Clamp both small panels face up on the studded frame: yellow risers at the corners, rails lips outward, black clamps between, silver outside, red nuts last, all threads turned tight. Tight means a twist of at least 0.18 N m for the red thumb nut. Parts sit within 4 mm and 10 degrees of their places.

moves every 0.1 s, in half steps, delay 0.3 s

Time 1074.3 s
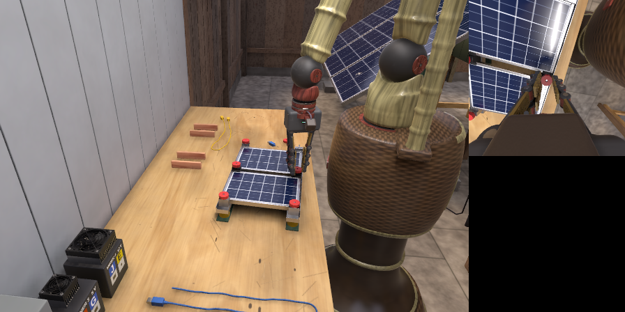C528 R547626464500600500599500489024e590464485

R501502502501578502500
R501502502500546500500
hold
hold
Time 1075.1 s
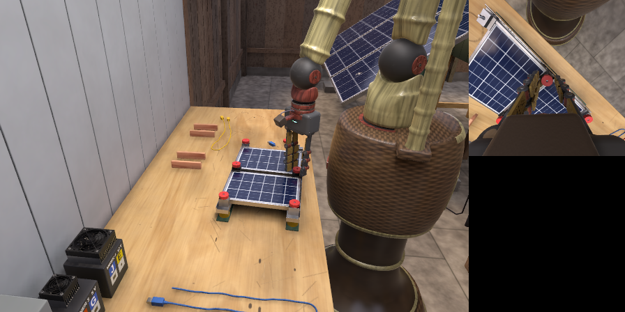C528 R546626464501600500561500421035e590464485

R503496501500438500500
R503496501500410500500
R502498499500390500500
R501498502500382500500
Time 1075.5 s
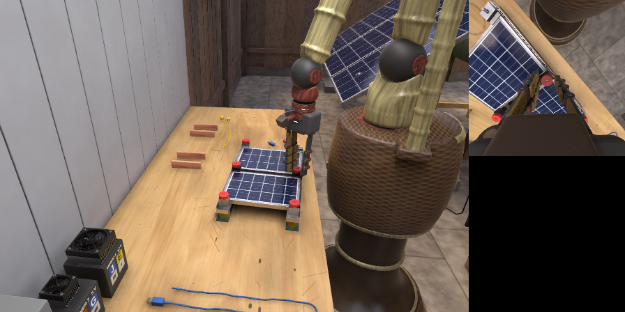C528 R547626464500600500577500436035e590464485

R501496502500380500500
R503496501500380500500
R504496502500380500500
R504496502500380500500
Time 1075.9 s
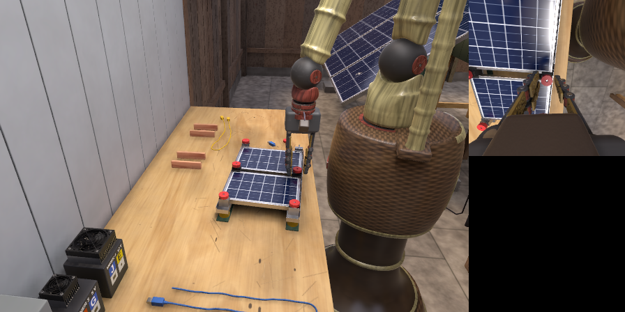C528 R546626464500600500599500514035e590464485

R501496502500380500500
R501498502500380500500
R501498502500380500500
R503496501500380500500e500504500
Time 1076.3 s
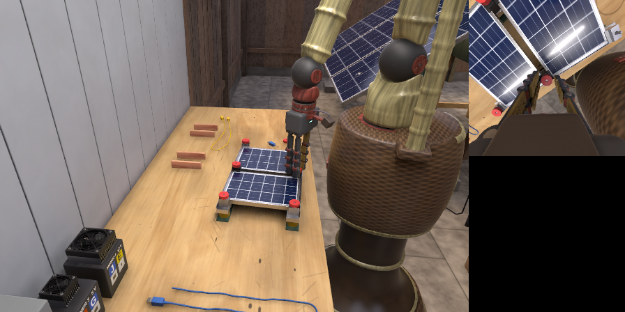C528 R547626464500600500552500586035e590464485

R503496501500380500500
R503496501500380500500
R501496502500380500500
R501498502500380500500
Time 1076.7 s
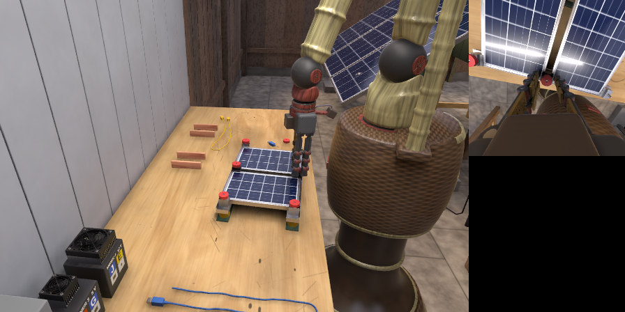C528 R546626464500600500466500594035e591464485

R503498501500380500500
R503496501500380500500
R503496501501380502500
R502496499501380502500
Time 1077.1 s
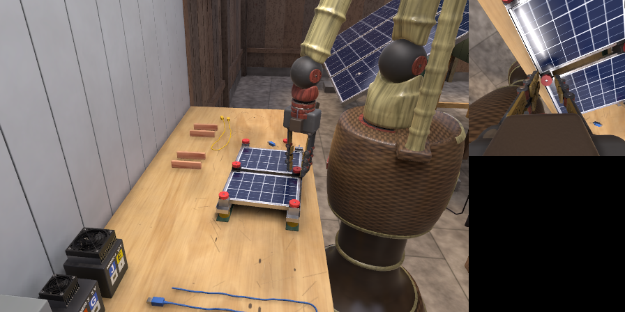C528 R546626464500600500410500543035e591464485

R503496501500380500500
R503496501500380500500
R503498501500380500500
R503498501500380500500
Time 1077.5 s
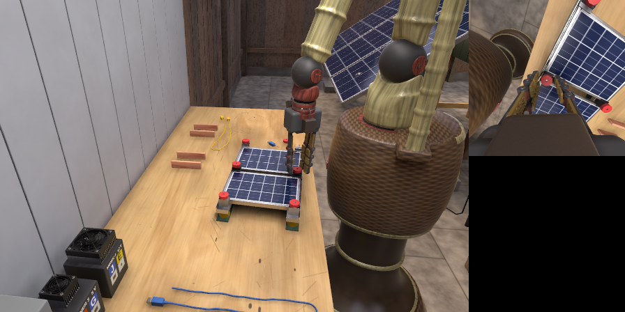C528 R546626464500600500415500448035e591464485

R503496501500384500479
R503496501500400500500
R503496501500428500500
R501496502500486500500
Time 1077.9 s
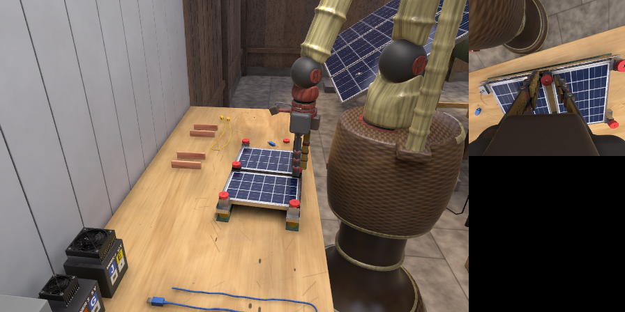C528 R546626464500600500475500403035e590464485

R501496502500544500500
R501498502500586500500
R500498500499608503500
R500498500501618502500
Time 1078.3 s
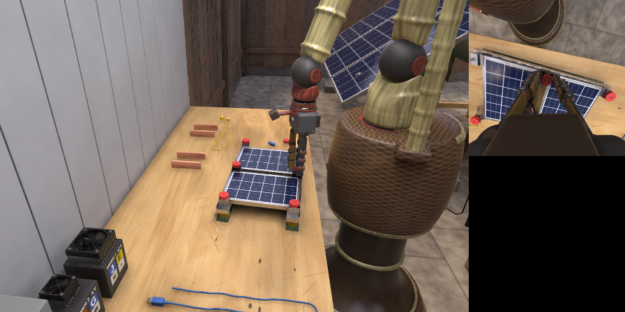C528 R546625464500600500507500400031e591464485

R501498502500620500500
R501498502500620500500
R501498502500620500500
R501498502500620500500
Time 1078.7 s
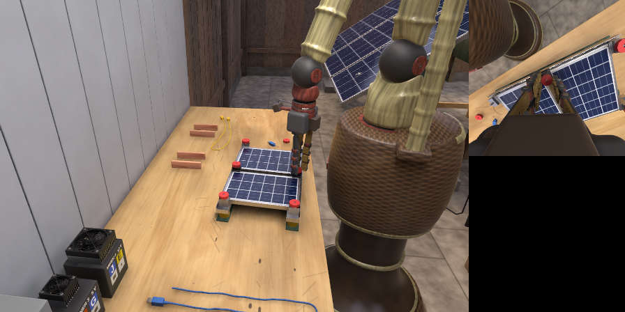C528 R546625464500600500434500425025e591464485

R501498502501620502500
R501498502501620502500
R501498502500620500500
R502498503501620502500
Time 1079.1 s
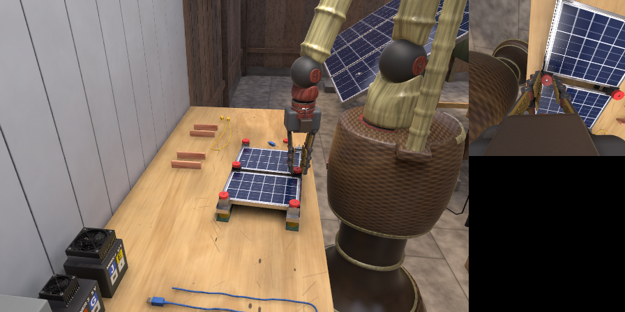C528 R546626464500600500400500503024e590464485

R502498503501618502500
R502498503501620502500
R504498502501620502500
R504498502501620502500
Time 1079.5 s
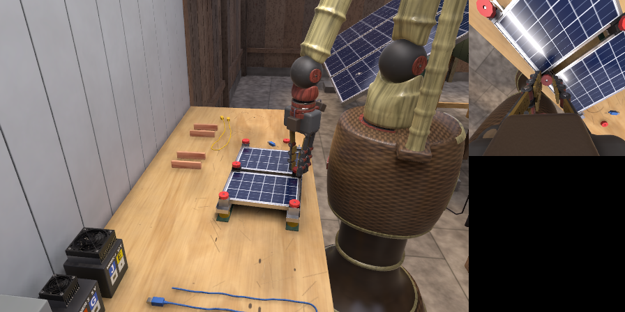C528 R546626464500600500448500586024e590464485

R504498502501618502500
R503498501501618502500
R503498501501620502500
R503498501501620502500
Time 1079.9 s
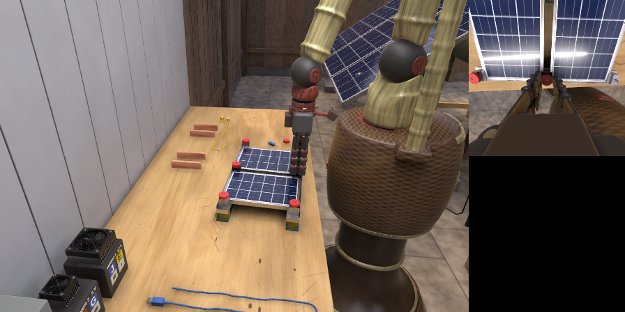C528 R546626464500600500523500597024e591464485

R503498501500620500500
R503498501500620500500
R503498501500620500500
R503498501500620500500
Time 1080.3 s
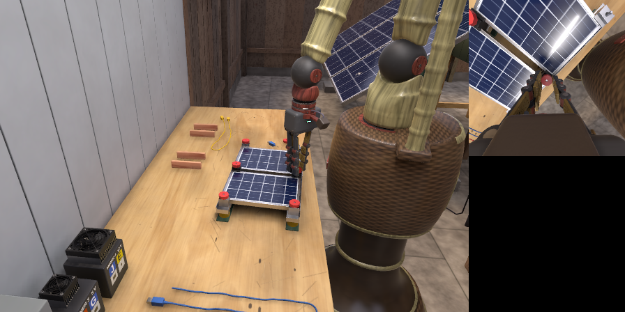C528 R547626464500600500594500534024e591464486

R502498499500616500511
R502498499500600500500
R502498499500578500500
R502498499500544500500
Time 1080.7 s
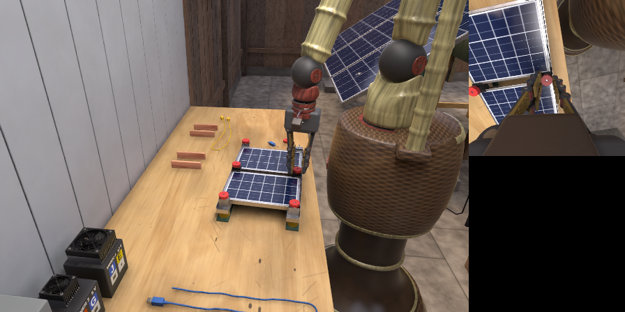C528 R547626464500600500586500449024e591464485

R503498501500516500500
R503498501
hold
hold
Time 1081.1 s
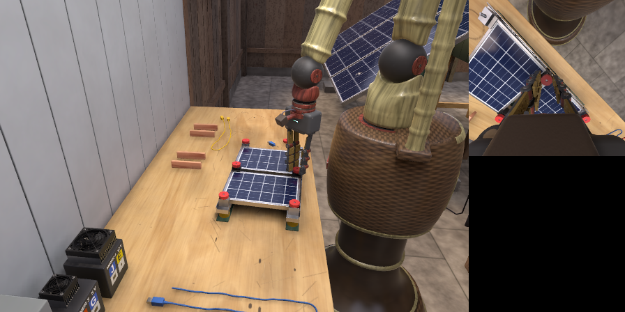C528 R547626464500600500562500421032e591464485

hold
R501496502500470500500
R501496502500438500500
R503496501500410500500
R504498502500390500500
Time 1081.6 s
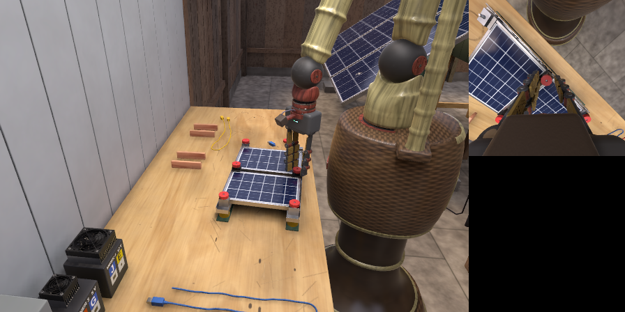C528 R547626464500600500568500427035e591464485

R504498502500382500500
R501496502500380500500
R501496502500380500500
R501498502500380500500
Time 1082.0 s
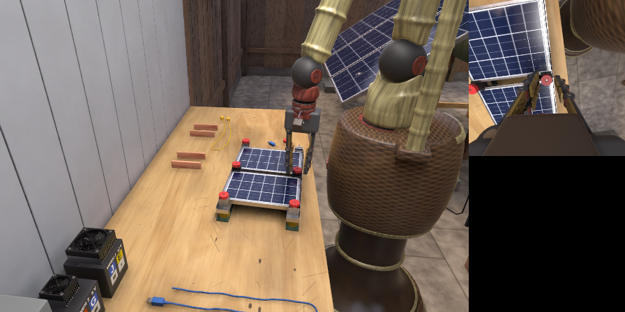C528 R547626464500600500600500493035e591464485

R504498502500380500500
R503496501500380500500
R501496502500380500500
R501496502500380500500
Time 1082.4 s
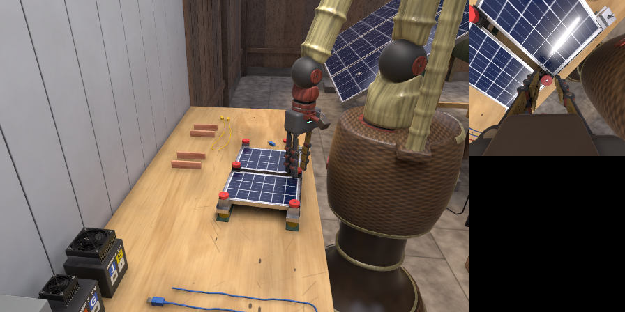C528 R547626464500600500568500573035e591464485

R501496502500380500500
R503496501500380500500
R503498501502380499500
R503498501500380500500
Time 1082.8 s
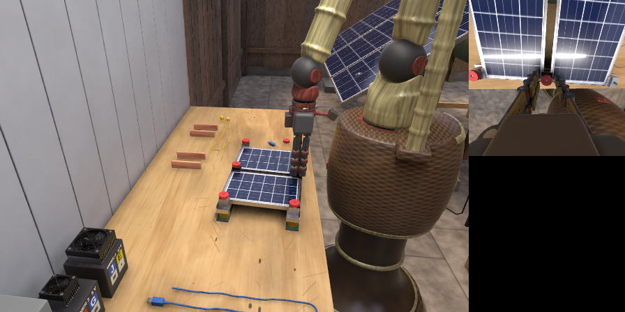C528 R546626464500600500486500599035e591464485

R500496500500382500500
R500496500500382500500
R502496499500380500500
R503498501500380500500
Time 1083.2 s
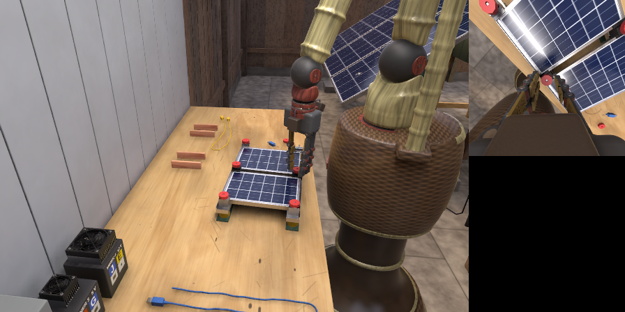C528 R546626464500600500415500552035e590464485

R503496501500380500500
R503496501500380500500
R503496501498380501500
R503498501498380501500
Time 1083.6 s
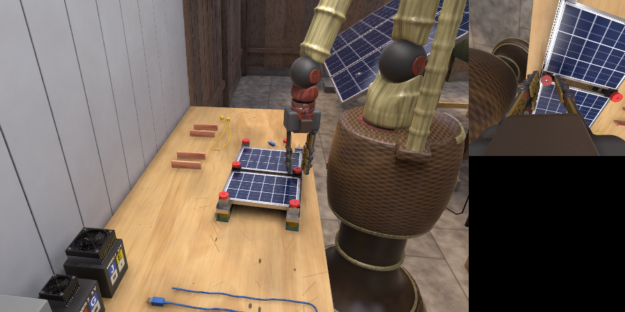C528 R546626464501600501406501467035e590464485

R503496501500380500500
R503496501500384500479
R503496501500400500500
R503498501500426500500
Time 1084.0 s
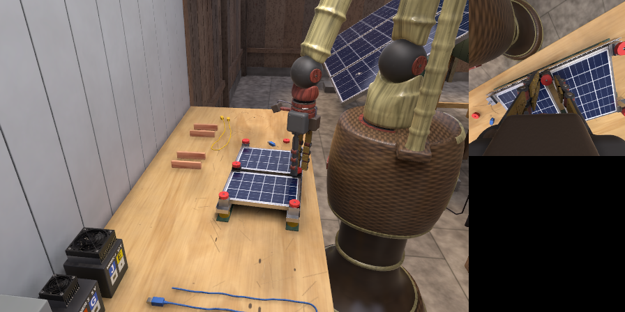C528 R546626464500600500456500410035e590464485

R503498501500484500500
R501498502500544500500
R501496502501588502500
R501496502499610503500
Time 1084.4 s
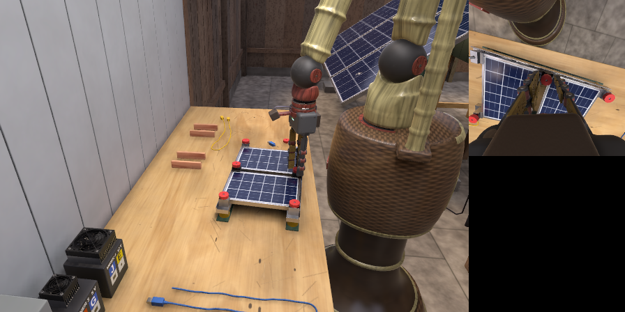C528 R547625464500600500517500401033e590464485

R501496502498618501500
R501496502500620500500
R501496502500620500500
R501496502500620500500
